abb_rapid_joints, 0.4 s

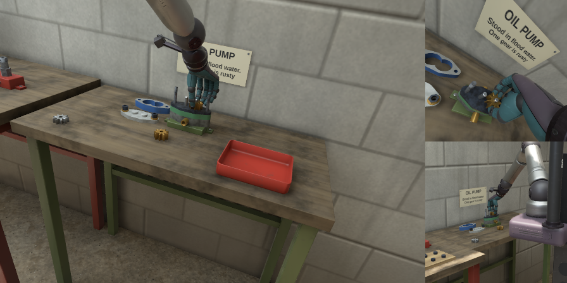R joints 53 53 18 80 13 16 -41, 574 -376 91, 0 0 -100, 96 -28 0, 25, tips 15 26 124, 21 67 125, 4 67 125, -12 60 122, -27 62 109. Torso joints 698. Base. Camera -213 -498 389, 88 6 -47, 14 -98 14
MoveAbsJ [53.1,52.8,17.6,80.1,13.2,15.9,-41.5], vmax, fine, tool0;
g_MoveTo 25.5;
Set_thumb [15.2,26.4,123.9];
Set_index [21.3,66.8,125.2];
Set_middle [4.4,67.0,125.2];
Set_ring [-12.5,60.3,121.6];
Set_little [-27.3,62.1,109.1];
Set_torso [697.7];
Set_base [0.0,0.0,0.0];

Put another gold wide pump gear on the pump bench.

MoveAbsJ [52.9,51.6,17.3,80.1,13.2,16.9,-41.0], vmax, fine, tool0;
g_MoveTo 10.7;
Set_thumb [16.7,45.5,117.9];
Set_index [20.3,53.8,122.2];
Set_middle [4.4,59.0,122.3];
Set_ring [-12.5,60.1,121.6];
Set_little [-27.2,61.9,109.1];
Set_base [0.0,-0.1,0.0];
